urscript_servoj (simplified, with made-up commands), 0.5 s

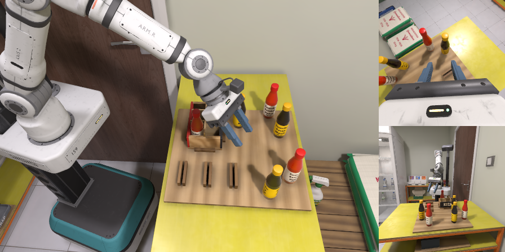R joints -11 28 99 -47 23 -115, 723 69 1041, 61 -17 -77, -26 -96 1, 46. Torso joints 504. Base. Camera 780 -364 1600, -28 58 -77, 93 35 -7
servoj([-0.1996, 0.4901, 1.7360, -0.8184, 0.4065, -1.9989])
rq_move(148)
set_torso([0.504])
set_base([0.000, 0.000, 0.0000])

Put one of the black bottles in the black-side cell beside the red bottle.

servoj([-0.1241, 0.6682, 1.4398, -0.6667, 0.4675, -2.1898])
